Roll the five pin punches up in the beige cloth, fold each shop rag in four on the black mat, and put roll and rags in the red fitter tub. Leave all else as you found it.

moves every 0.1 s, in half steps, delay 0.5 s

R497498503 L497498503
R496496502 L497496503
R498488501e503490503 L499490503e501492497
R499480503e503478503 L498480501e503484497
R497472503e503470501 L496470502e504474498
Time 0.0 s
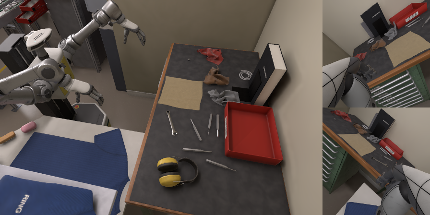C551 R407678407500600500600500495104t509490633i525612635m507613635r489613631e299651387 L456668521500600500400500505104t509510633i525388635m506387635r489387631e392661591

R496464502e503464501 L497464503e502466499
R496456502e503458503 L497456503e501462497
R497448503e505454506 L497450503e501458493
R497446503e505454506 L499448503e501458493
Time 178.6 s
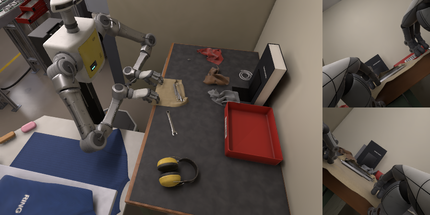C551 R489722443564577496577436495027t515529634i525572635m506572635r489573632e412707362 L495725482578556473447583519031t515472634i525425635m506423635r489427632e474702581

Rt501510498i499495499m500497499 L498496501504500509500t500498500i500503500m500503500r500502500
R496500502499500498500t501513497i499492498m500495499 L498494501504500509500m500505500
R496500502501500497500t500510498 L500494500504500509500t500498500
R496500502t499503500i500497500r500499500 L500494500502500510500t500495499i500504499m500502499r500504500
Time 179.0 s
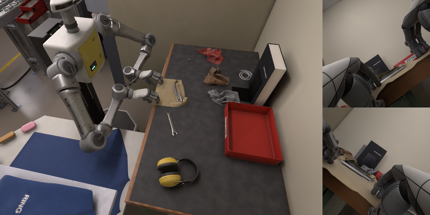C551 R489722443563577496577436495027t515529634i525572635m506573635r489573632e412706362 L496724482578556473447583518027t515471634i525428636m506426635r489428632e474702581

R498500501499500498500t499498501i500499500m500498500r500498500 L500496500502500510500t501490497i499507498m500503498r500505500
R498500501t499499500i500499500m500498500 L500496500504500509500t501486496i499508497m500504498
R497500499t499500500i500498500m500497500r500498500 L498494501505500511500t501489497i499508498e509488500
R496498500t499501500 L498494501503500512500t499496499i500505499m500502500
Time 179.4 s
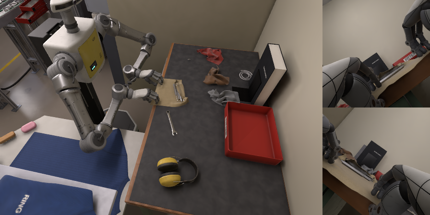C551 R488722443564576496576436495014t517539632i524568634m506571635r489567632e412707362 L496724482574562474442578521024t515469634i525430636m507428636r489430632e475701581

R496498500501500497500t499502500i500498500 L500494500503500512500t499503501i500501500m500499501r500501500
Rt500503499i500497499m500496499r500498500 L500496500506500513500t499503501i500501500m500499501
R496498502499500498500t500504499i500497499 L498496501504500509500t499502501m500500501r500502500
R495496502499500498500t500505498i500497499m500496499 L496496502501500502500t499500500i500502500m500501500
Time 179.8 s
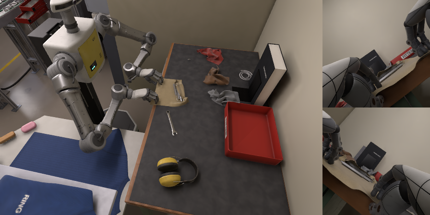C551 R488722443565576495576435495014t517538633i524567634m506570635r489565632e412707362 L496723482569568476436573523009t517458631i524434634m506431634r489435632e476699581

R495496502500500496500t500504499e502496499 L496494502499500498500t499498500i500504500m500502500
R495496502500500496500t499504499i500498500m500498500r500499500 L496494500498500496500t499499500i500502500
R496496500500500496500t499504499i499498500m500498500 L494496501498500496500t499500500r500501500
R494496501500500496500t499504499i499497500r500499500 L494496501498500496500t499499500i500501500m500501500r500502500
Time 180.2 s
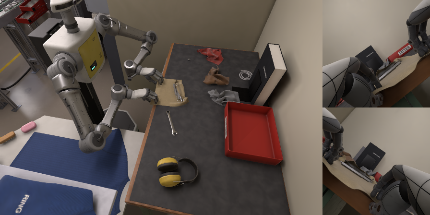C551 R487722443566575496575434495010t517540632i524564634m506568635r489564632e411707362 L496722482563574478430567525011t517460632i524435634m506431635r489435632e476698582

Rt499504499m500498499r500498500 L496496502498500496500t500498500i500502500m500501500
R498498501499500498500t499503499i500497499m500498499 Lt499504502i500499501r500502500
Rt499503499i500497499m500498500r500498500 L498500501t500501502i500502501m500504501r500505500
Rt499503499 Lt500500502i500503501r500506500
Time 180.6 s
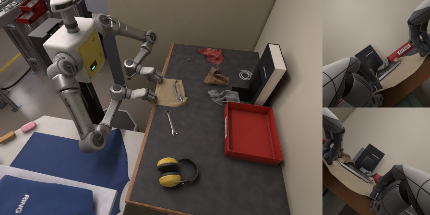C551 R487721443568573496573432495002t518545631i524561634m506564634r489562632e411707362 L495721482564573477431568524008t517459632i524438634m506433635r489437632e476698582

Rt499503499i500497499m500499500 L498498501t501496500i500505500m500504500r500506500
Rt499504499i500496499m500499500r500499500 Lt501495500i500506500m500506500r500506500
Rt499504499m500499500 Lt501495500i500506500m500506500
Rt499504499 Li500507499m500505500
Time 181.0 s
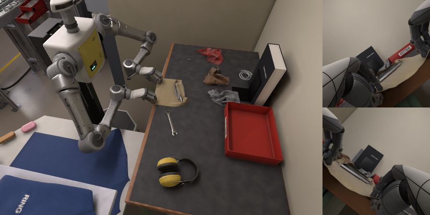C551 R486721443569572495572430495000t518546631i524560634m506562633r489560632e410708362 L495721482565572477432569524009t517461634i524438635m506434635r489440632e476698582

Rt499504499i499496499m500499500r500499500 Lt501494500i500504499m500506500
Rt499505499m500499500 Lt501493500m500506500
Rt500505499i499495499m500498500r500499500 Lt501495500m500506500
Rt500505498r500498500 Lt501491497i498508497m500503498
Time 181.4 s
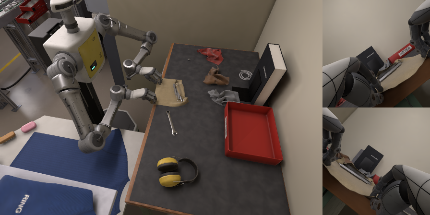C551 R486721443569572495572430495000t518547631i525560634m506561634r489560632e410707362 L495721482565572477432569524001t517458635i525442637m506440636r489447632e476698582

Rt500506498i499494498 Lt502487496i498510497m499505497
Rt500506498i499494498m500498499 Lt502487496
Rt500506498 Lt502487496
Rt500506498r500499500 Lt502488496m500505498
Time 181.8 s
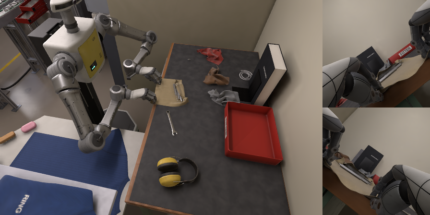C551 R486721443569572495572430495000t518547632i524560634m506560634r489558632e410707362 L495721483566572477432570524000t517456636i526443637m507444637r489448632e476698582

Rt500506498i499494498 Lt502488496
Rt500507498 Lt502488496
Rt500507498 Lt502488496
Rt500507498i499493498m500498500
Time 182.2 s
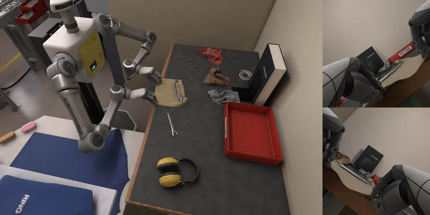C551 R486721443569572495572430495000t518547632i524560635m506559634r489557632e410707362 L495721483566572477432570524000t517456636i527444636m506444636r489448632e476698582

Rt500504498i500494498m500499500 Lt502488497
Rt499500500i500496499r500499500
Rt499500500
Rt499500500 Lt502488496
Lt502488496
Lt502488496
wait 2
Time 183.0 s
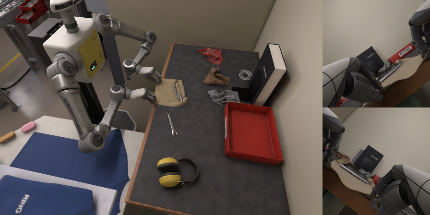C551 R486721443569572495572430495000t518545633i525559635m506558634r489555632e410707362 L495721483566572477432570524000t517455636i527444636m507444637r489448632e476698582

hold
hold
R500500500
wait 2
R501496502501500502500 L502500499501500502500
R504490500501500506500 L503494501502500505500
R506482499500500509500 L504488500503500507500t502488496
R509478500500500509500 L508482498502500510500t502487496
R512472503501498511500t500504499 L511478499503500512500t502487496i497509497
R516468501501498513500t500505499 L511474499503500512500t502487496
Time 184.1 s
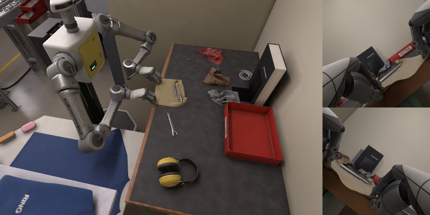C551 R487721443569572495572431495000t518545633i525559635m506558634r489555632e411707362 L495720483565572477432569524000t517456636i527444636m507444636r489448632e476698582

R515468500504496514500t500503499m500500501e529466491 L511476499501498513500t502487496m500504498e515474500
R515468500504494514500t500503499 L509478500500498513500t502485496i497509497
R516466501506494513500t500504499r500499500 L511478499499496516500t502488496i498508497
R516466501506494513500t500503499 L512478501499496516500t502488496
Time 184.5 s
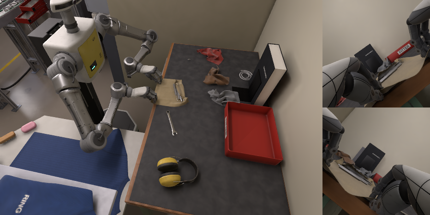C551 R489717443563577496577437495000t518544633i525557635m506558634r489555632e414705362 L496718482560577479427563526000t517456636i527445636m506445636r489448632e478695582

R518468501506492513500t500503499 L513478500500496515500t502488496
R520468500505494511500t500503499 L513478500500496513500t501488496
R520470500505494511500t500504499i499497499m500499499 L513480500498496514500t501488497
R521472502503494512500t500503499e521452488 L516482501498496514500t501488497
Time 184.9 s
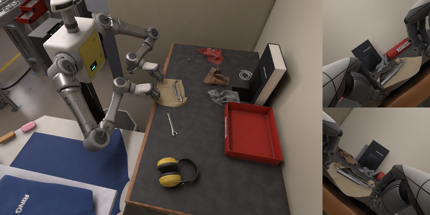C551 R492711443555584501584445496000t518545633i525558635m506558635r489555632e420697360 L499713482551584480420555524000t517456636i526445636m507445636r489448632e481691582

R523472503504494514500t500504499 L516482501500496515500
R524474500504492514500t500505498i500496499 L514484502500496515500t502488496
R524476500502492514500t500506498m500499500 L514486502500496515500t501489496e510476502
R524476500502492514500t500508497i499495498 L515486500500496513500t501489496e511474504
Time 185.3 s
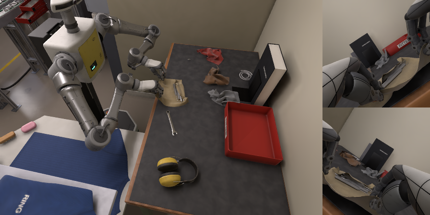C551 R497705443547588507588453499000t518545633i525558635m506558635r489554632e424690358 L502709482542589481413545522000t517456636i527445636m507445636r489448632e482687582

R525478502503492516500t501509497i499494498m500498500 L516486501498496514500t502488496
R525478502503492516500t501511496i498493497m500497499 L516488501499496516500t501488497
R527480501503492516500t501511496 L516488501500496515500t501488497
R529480500502492514500t501511496r500499500 L516486501500496513500t501488497
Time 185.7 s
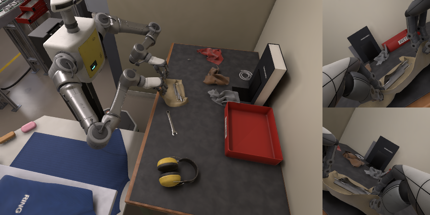C551 R503699444535593511593465503000t518545633i525558635m507557634r489554632e428679356 L506706482530594482408533519000t517456636i527445636m507445636r489448632e484682582

R527482501502492514500t501511496 L516488501500496513500t501489496
R527484501502492514500t501510496 L516490501500496515500t501489496
R527486501503492516500t501510497 L516490501499496516500t501489496
R527488501503492516500t501510497 L516492501498496514500t502488496
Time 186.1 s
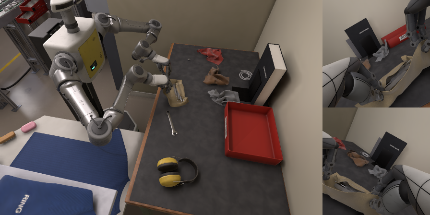C551 R508696444524596515597475508000t518546633i524558635m507557635r489554632e432670355 L509705483521596482404524516000t517455636i527445636m507445636r489448632e486677583

R528488503500490515500t501510497 L518494501500496513500t501488497
R529490502498490514500t501510496 L519494502500496515500t501489497
R530492504498492514500t501510496 L519494502499498516500
R530496504499492516500t501510496 L517496503498498514500
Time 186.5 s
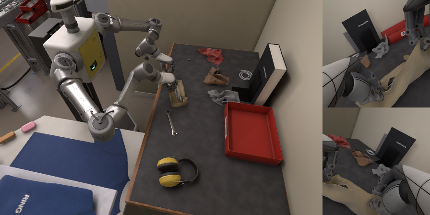C551 R513693444511598518598487514000t518546633i524558635m507557635r489553632e436662357 L512703483510598482402512513000t517456636i527445636m507445636r489448632e487674583

R529498502499492516500t501510496i499492497e529474524 L516496501500498513500e505484498
R529498502498492514500t501510496 L518498501500498515500t501489497
R529498502498492514500t501510496 L518500501499496516500t501488496
R528500503498492514500t501510496 L516500501498496514500t501489496
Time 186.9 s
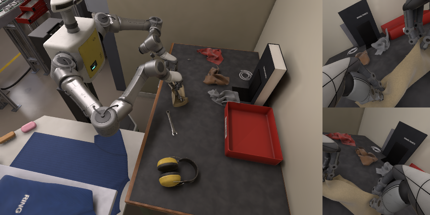C551 R520692445498598518598499521000t518546633i524558635m507557635r489553632e442656360 L516702483499598482401501511000t517455636i527445636m507445636r489448632e488671583

R523500503499494512500t501510496 L514500502499498512500
R519500502498494510500t501510496 L512498501501498511500t501489497
R514500502499496507500t501510496 L506498499500500509500t501489497
R507500501500496504500t501510496 L503498501500500504500
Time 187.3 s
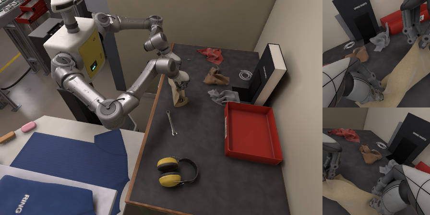C551 R526692445484597516596511527000t518546633i525558635m507557635r489553632e448651366 L520702483488597481401489508000t517455636i527445636m507445636r489448632e489668582

R502498499t500508497i499493498 L501498502
Rt500504499i499495499m500499500
Rt500502499i499496499
R498498501t500503499
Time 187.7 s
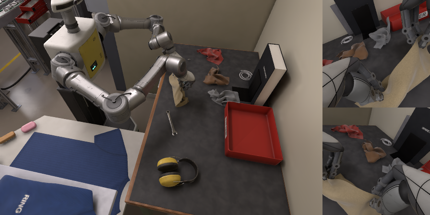C551 R531692446475596514593519531000t518546633i525558635m507557635r489553632e453650372 L523702483479596480402480508000t517455636i527445636m507445636r489448632e489667581

Rt500504499r500499500
Rt500504499
Rt500504499
R498500501t500504499 L497500499501500502500
R500504500499500503500t500504499 L500502500499500503500
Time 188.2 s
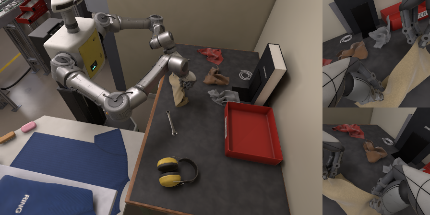C551 R531692446475596514593520532000t518545634i525558635m507557635r489553632e453650372 L523702483479596480402480507000t517455636i527445636m507445636r489448632e489667581

R504506500498498505500t500504499 L503502501499498503500
R507506501t500504499 L504502500500498504500
R505506502499498503500t500504499 L504502500500500504500
R503508501499496503500 L502502499500500504500
R504506500497496503500i499495498m500498499 L500502500500498504500
R505506502497498503500 L503502501500498504500
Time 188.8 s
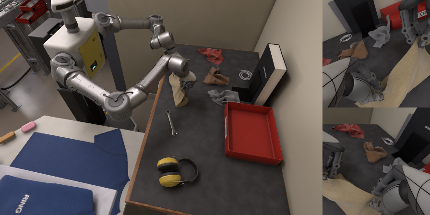C551 R532693446473595513592522532000t518546634i525558636m507557635r489552632e454650374 L523703483478595480403479507000t517455636i527445636m507445636r489448632e489667581

R505508502499498503500 L503502501
R504508500499498503500 L503502501500500504500
R506508499500498504500 L502502499500498504500
R505506502500496504500 L504502498500498504500
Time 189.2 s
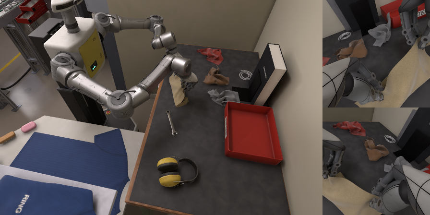C551 R534695446470595511591525534000t518546634i525558636m507557635r489552632e456650376 L525704483474594480403475506000t517455636i527445636m507445636r489448632e489667581

R504506500497498503500 L503502501
R504506500497498503500 L503502501500500504500
R505508502499498503500 L503502501500498504500
R505508502499496503500 L502502499500498504500
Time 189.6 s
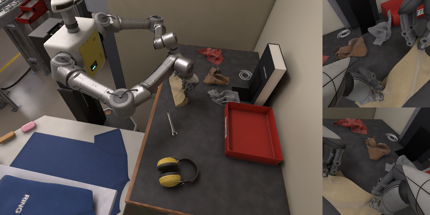C551 R535697446467594510589527535000t518546634i525558635m507557635r489552632e458651379 L525705483471594479404472506000t517455636i527445636m507445636r489448632e490668580

R504506500499496503500 L502502499
R504506500497498503500 L503502501500500504500
R505506502497498503500 L503502501500498504500
R505508502499498503500 L503502501500498504500
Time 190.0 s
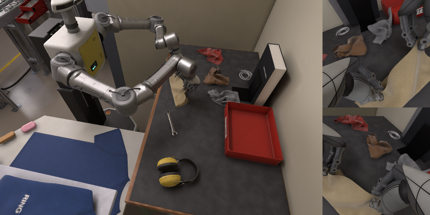C551 R537699446464593508588531537000t518546634i525558635m507557635r489552632e460651382 L526705483468592479405469505000t517455636i527445636m507445636r489448632e490668579

R504508500499498503500 L503504501500500504500
R504508500498498505500 L504502498500500504500
R504506500497496503500 L502502499500498504500
R504508500499496503500t500505498 L503502501
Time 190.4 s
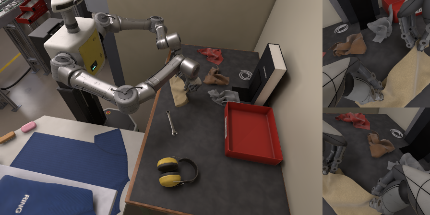C551 R538701446461592506586534538000t518546634i525558635m507557635r489552632e461651385 L527706483465591479406465504000t517455636i527445636m507445636r489448632e490668579

R504508500499496503500t500504498 L503502501499498503500
R504508500498498505500 L502502499500500504500
R503508501498498505500t500504499 L502502499500500504500
R504508500497496503500t500504499 L502502499500498504500
